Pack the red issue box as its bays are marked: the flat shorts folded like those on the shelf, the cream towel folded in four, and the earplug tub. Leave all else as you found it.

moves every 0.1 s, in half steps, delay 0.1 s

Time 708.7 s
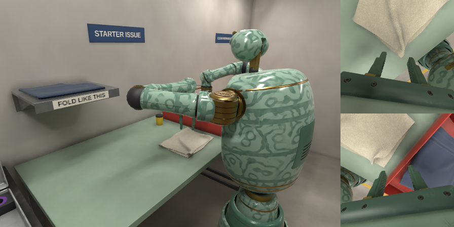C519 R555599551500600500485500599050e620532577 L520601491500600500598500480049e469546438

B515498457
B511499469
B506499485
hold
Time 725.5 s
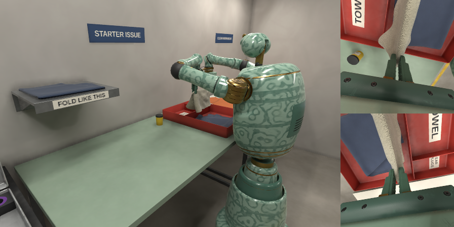C519 R569578623500600500425500566009e639536638 L540578589500600500575500434007e511530523

hold
hold
hold
hold
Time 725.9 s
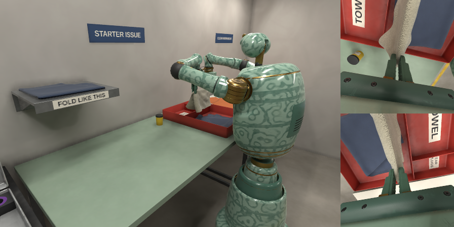C519 R569578623500600500425500566009e639536638 L539578589500600500575500434007e511530523

R501498498500500500500 L501498498
hold
R496500505501500503500 L494500504501500503500
R481498516506500507500 L479500516506500507500
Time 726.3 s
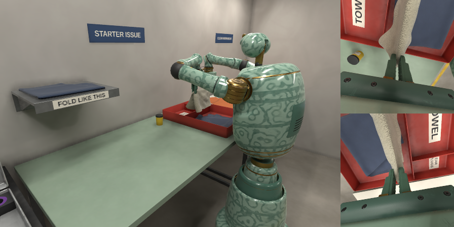C519 R569578623500600500424500565009e638536638 L539577589500600500575500434007e511530523

R465498530511502510500 L464498529511500510500
R452496542515502516500 L451498540513498516500
R446496548516500519500 L444498547515500518500
R443496551516500519500 L441496551516500521500
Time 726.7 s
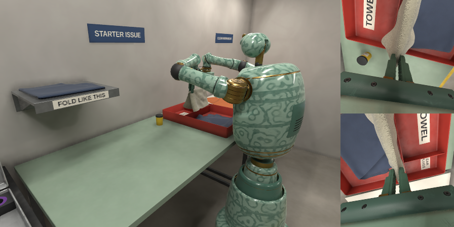C519 R561577630491599507425489565009e635539637 L531577596492599508575511435007e512533525

R441496551518502520500 L439496550518500521500
R441496551518502520500 L439496550520500522500
R443496551518500520500 L439496550518500521500
R443496551518500521500 L441498551518500521500
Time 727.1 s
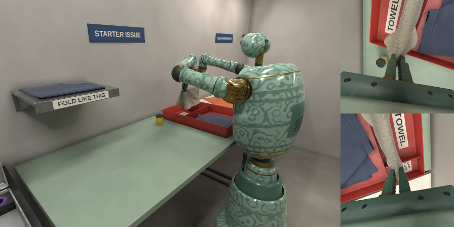C519 R548577641479596518428472563009e629544635 L519577607479596519573528437007e513536528

R443498551518502521500 L441498551518500521500
R443498551518502520500 L441498549518502521500
R441500549518502520500 L440498548516502521500
R441500551516500519500 L439500550516500519500
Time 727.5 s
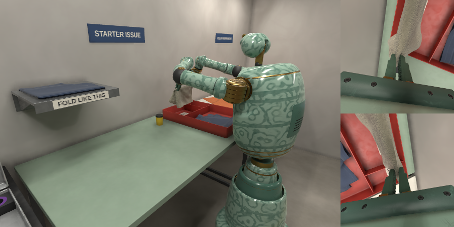C519 R538577650468591528432458560009e625547633 L508577616468591528568542441007e514539531

R443502551516500519500 L441502551516500519500
R445502550516502519500 L443502549516500519500
R443502549516502519500 L441502549518500521500
R442502547516500519500 L441500549518500521500
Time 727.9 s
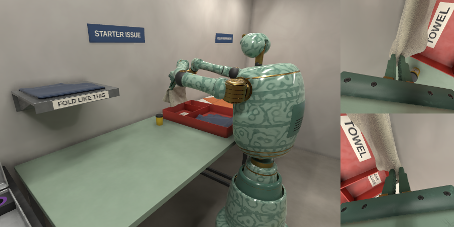C519 R525578661458583537438444554009e618549629 L496578627458583537563556446007e518543536

R448502543515500518500 L446502542515500518500
R462500533512500515500 L460500532512500515500
R475498521509500510500 L475498521508502512500
L488498508
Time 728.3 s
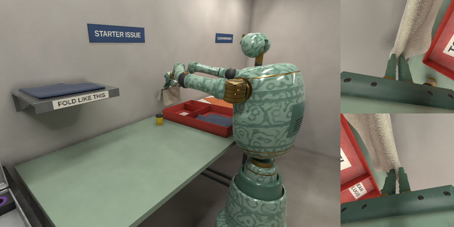C519 R515579670449574544444433549009e611550623 L485579636449574544556567452007e522546541

R497496501503502503500
R500496500 L499498497
hold
hold
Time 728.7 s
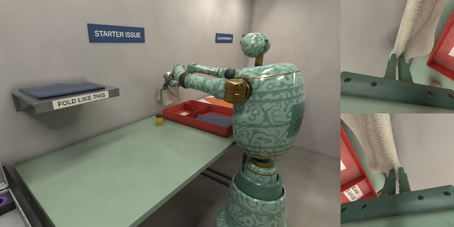C519 R514579671448572546446431547009e610550621 L484579637448572546554569452007e523547541

hold
hold
hold
hold
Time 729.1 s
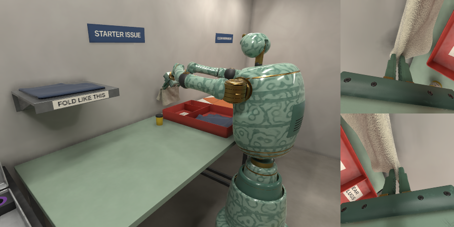C519 R513579671448572546446431547009e610550622 L484579637448572546554569452007e523547541

hold
hold
hold
hold
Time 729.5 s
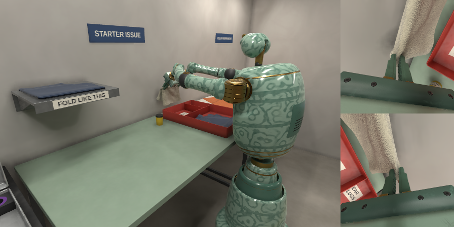C519 R513579671448572546446431547009e610550622 L484579637448572546554569452007e523547541

hold
hold
hold
hold
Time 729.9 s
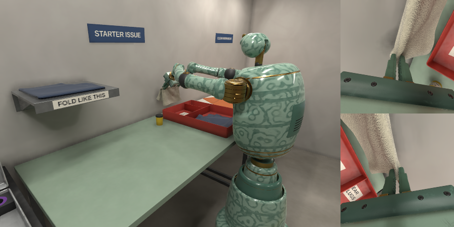C519 R513579671448572546446431547009e610550622 L484579637448572546554569452007e523547541

hold
hold
R500508500 L500508500
R500520500 L500520500
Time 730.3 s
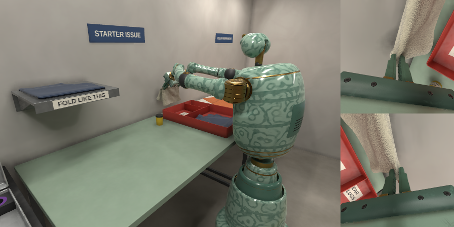C519 R513579671448572546446431547009e610550622 L484579637448572546554569452007e523547541

R501532498 L501532498
R503538499 L501536498
R505540498 L503538497
R508536496 L506536496
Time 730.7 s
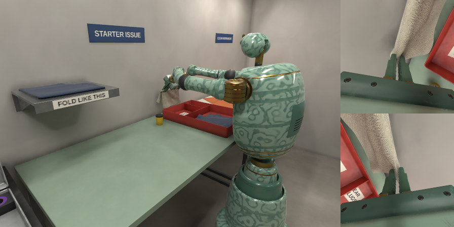C519 R513585671448572546446431547009e610554622 L484585637448572546554569452007e522550541

R512532492500500500500 L510532491500500500500
R516526487499500497500 L514528484499498497500
R522522480497500497500 L523522479497500497500e482504480
R528518476497500497500 L527520474497500497500
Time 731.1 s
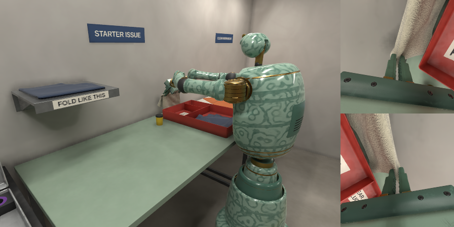C519 R516593669449573545445432548009e615559625 L486593635449573545555568452007e519554538

R531514475497500497500e536510524 L529518473497500497500
R533514474497500497500e534506523 L532516471497500497500
R534514472497500497500 L532516471495500496500
R533516474495502496500 L532518471495498496500
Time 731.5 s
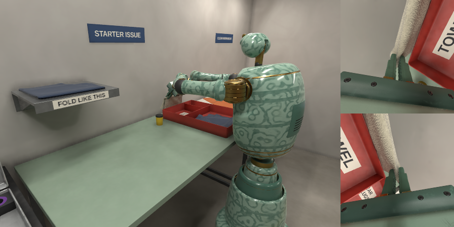C519 R522597663450575543443434549009e622562630 L493597630451575544557566451007e515555533

R531518475496502494500 L529518473495498496500
R531520473496500494500 L529520473495500496500
R531520473496500494500 L529522473496500494500
R531522475496500494500 L531522473496500494500
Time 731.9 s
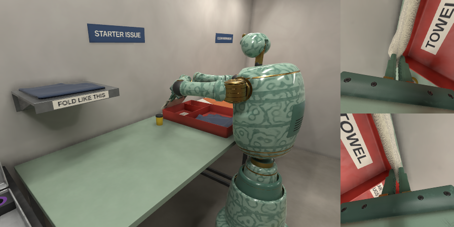C519 R528601659452577542442437551009e626564632 L498601625452577542558563449007e513556531

R531522475494500493500 L529522473494500493500
R530522477494500493500 L527522474494500493500
R524516481 L523518479495500496500
R516512487497500497500 L516512485497500497500
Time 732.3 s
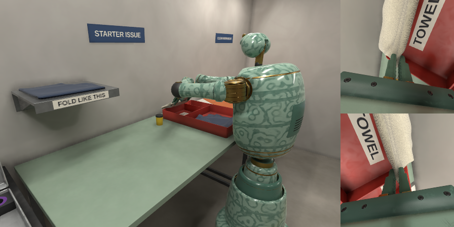C519 R534606653455581539439441553009e631566634 L504606619456581539561559447007e511558528

R509506493 L507506492
L501502496
R503498499501502498500 L501500498498498499500
hold
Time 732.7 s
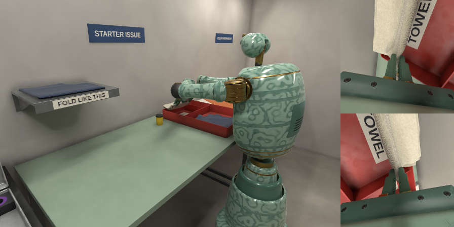C519 R536608651456582537439442554008e632567635 L506608618457582539562558446007e511559527

hold
hold
R502498501500500500500
hold
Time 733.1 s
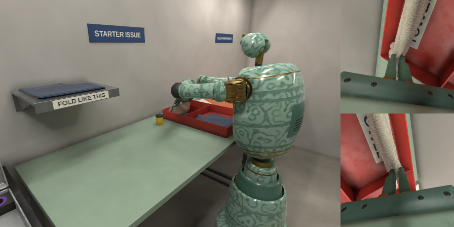C519 R536608651457582538438442554008e632567635 L506608618457582538562558447007e511559527

hold
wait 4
R507504494499500497500 L505504493498500499500
R510508489 L510508489497500497500
R516512485497500497500 L515514482495500496500
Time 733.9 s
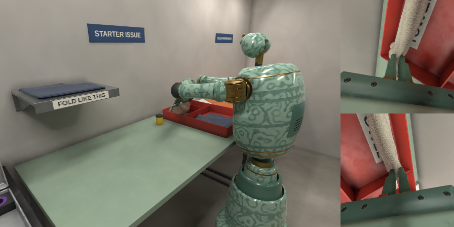C519 R537608651457582537438443554008e633567635 L507608617457582538562557446007e511559527

R519516484495500496500 L518516481495500496500
R520518482496500494500 L520518480496500494500
R519518484496502494500 L518518481494500493500
R519520484496502494500 L518520481494500493500
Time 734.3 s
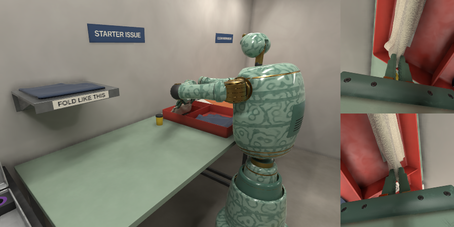C519 R540612647460585535436447556008e635569635 L511612613460585536564553445007e510561526

R519522484494500493500 L517522483494500493500
R518524485494500493500 L517522483494500493500
R516524485495500492500 L516524485494500493500
R516524487495500492500 L514526486494498493500
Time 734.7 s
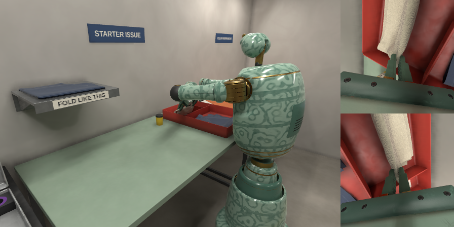C519 R543616644463587532435451558008e636570635 L514616610463587533566549443007e510562525

R515524488494500493500 L513526488494498493500
R512526492496500494500 L512526490494500493500
R509528493496500494500 L510528491494500493500
R508530495496500494500 L507528492495500496500
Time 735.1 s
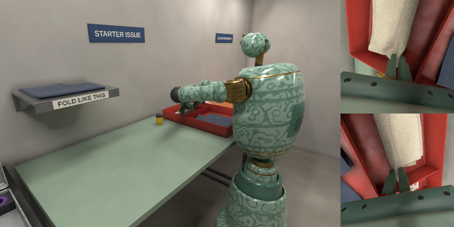C519 R546622642468590528432457559008e636573635 L517623608468590529568543441007e511565525

R507528494 L505528493495500496500
R506522496497500497500 L504522495
R503516497 L501516496497500497500
R503508499 L501508498
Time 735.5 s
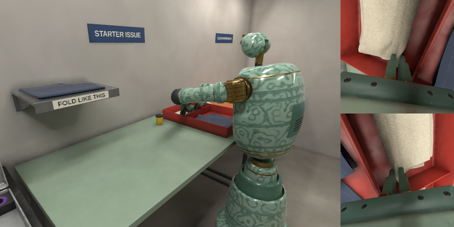C519 R547628641470592526431460560008e636575634 L518628607470592526569540440007e511568525

hold
hold
hold
R500500500501502498518 L501500498500500500519
hold
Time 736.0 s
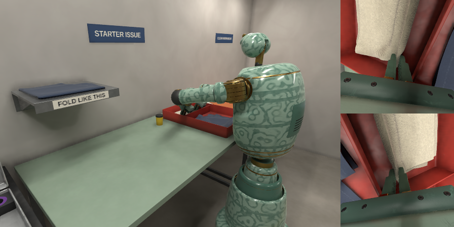C519 R548629641470592526431460560008e636575634 L518629607470592526569540440007e512568525

R503492497500500500500 L501492496
R507482494 L507482494e496482500
R509472493 L510474491
R510468491 L512470490
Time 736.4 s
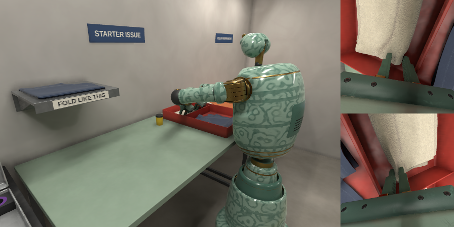C519 R548627640470592526431461560021e637573635 L519627606470592526569540440026e511565524

R510466489e505476510 L512466490498500499500
R512466490499500497500 L512464490
R512466492497500497500 L512466490497500497500
R510466491497500497500 L510466491497500497500
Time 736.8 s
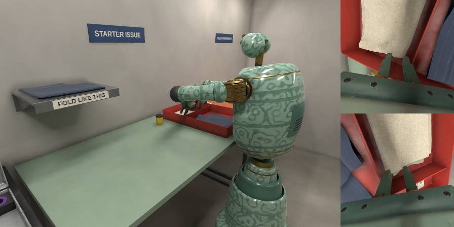C519 R550621638471592526431461561026e638570636 L521621604470592526569539439026e509562524

R510466489497500497500 L510466491495500496500
R510466491497500497500 L510466491495500496500
R509474493497500497500 L509474493497500497500
R506482496497500497500 L504482495
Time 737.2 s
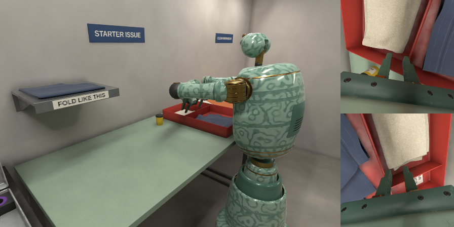C519 R553613636473593524430464561026e639565638 L523613602473594523570535438026e509557524

R503490497 L503490497
hold
hold
hold
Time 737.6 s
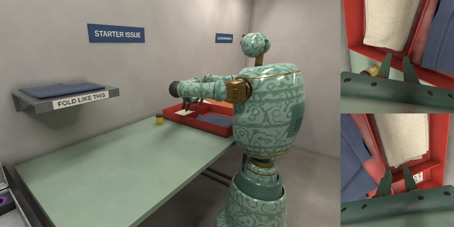C519 R553611636474594522429466562026e638564638 L523611602474594523571535438026e508556524

R504496501498504499504 L504490489496496494500
R507490505495508496512 L506478479492494488500
R509486510493512495500 L509466469487490482500
R511484510492514493508 L514462462484488479500
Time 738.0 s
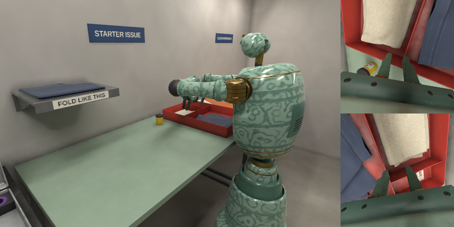C519 R554610637477595521432469566038e638562638 L525608598480597517575526440026e508553523

R512484513490514492500 L513458460483486477500
R512484513490514492507 L512460457483486477500
R513484511490514492500 L512462451484484479500
R513482511492514493508 L510466444485482482509
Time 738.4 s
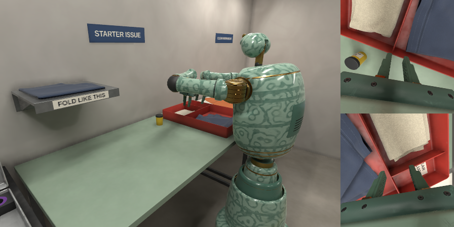C519 R556607640484597517437477574053e637559638 L527600590493600506583509445026e506547520

R513482511491514495500 L506472438492478488500
R513484511489514494508 L504476433496472494507
R513484511490514492500 L502480426498468499500
R513482511490514492507 L499482421498468499507
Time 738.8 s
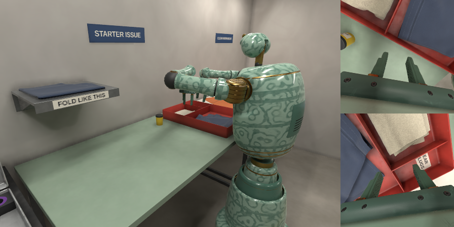C519 R559603642491599510445486583069e637555638 L528594575500600501593501463042e502540508

R513482511492514493500 L498484418498468499500
R511482510492516493508 L498484418498468499508
R511484510490516492500 L498484418498470499500
R511484510490514492504 L499486421498470499503
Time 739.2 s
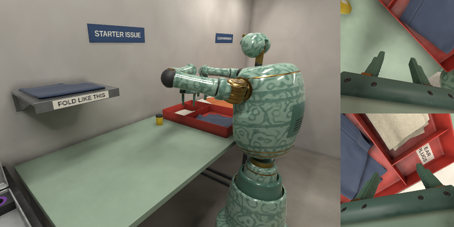C519 R561600645496600505453494588084e636552638 L527591561500600501598501482057e499536496

R510486508493510495500 L500488436498476499500
R506490507497506497500 L500492455498484499500
R505494504498504499500 L500496477498492499500
R502498501498502499500
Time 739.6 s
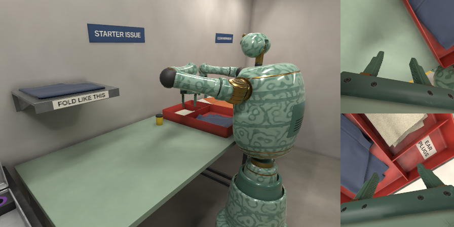C519 R563598646500600501459499591088e635550638 L527589549500600501600500497060e498534483

hold
hold
hold
B500502507
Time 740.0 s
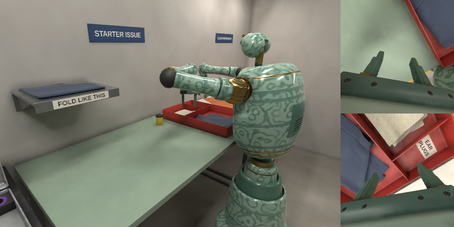C519 R563598646500600500460500592088e635550638 L527589548500600500600500498060e499534482

B500506520
B500510534
B500515547
B500519558
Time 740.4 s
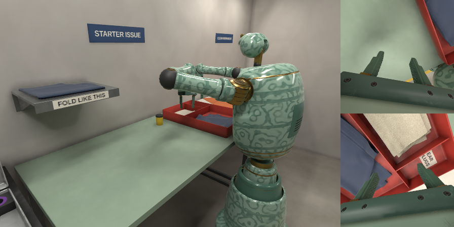C519 R548598637500600500451500587088e620550635 L521589536500600500600500507060e499534467

B500521567
B500522571
B500524575
B500524575
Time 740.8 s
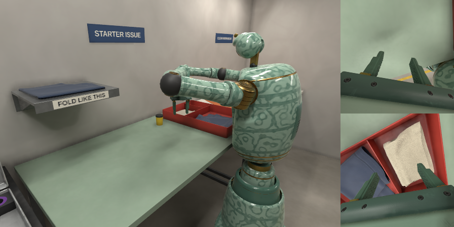C519 R517598609500600500435500576088e588550622 L511589505500600500596500527060e503534434

B500523572
B500521566
B500517556
B500514545
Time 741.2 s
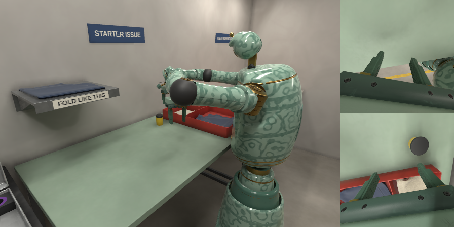C519 R493598578500600500421500561088e560550605 L508589475500600500589500545060e514534403

B500510532
B500506518
hold
hold
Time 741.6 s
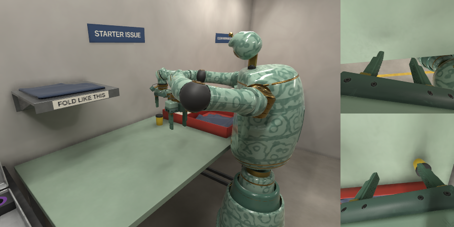C519 R487598567500600500417500556088e552550598 L508589465500600500586500551060e519534394

hold
hold
R501498498
hold
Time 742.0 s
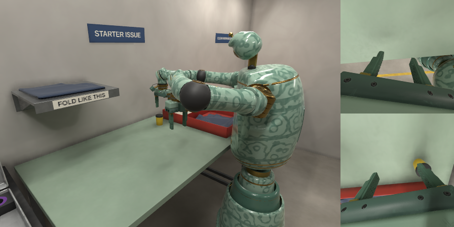C519 R487598567500600500417500556088e552550598 L508589465500600500586500551060e519534394

hold
R498506512500502500500
R493512525500504500500
R488518538500506500500
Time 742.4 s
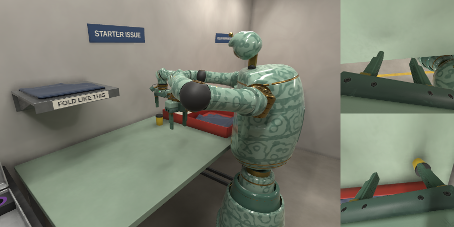C519 R486599569500600500418500557088e552550598 L508589465500600500586500551060e519534394

R485522546500506500500
R484524548500506500500
R484524549502506501500
R484524549502508501500
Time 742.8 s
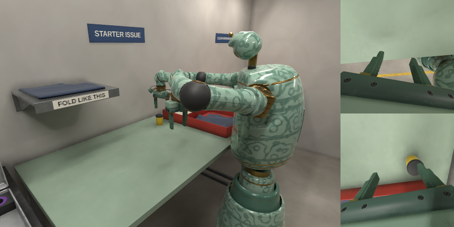C519 R483603579500600499421501561088e553553598 L508589465500600500586500551060e519534394

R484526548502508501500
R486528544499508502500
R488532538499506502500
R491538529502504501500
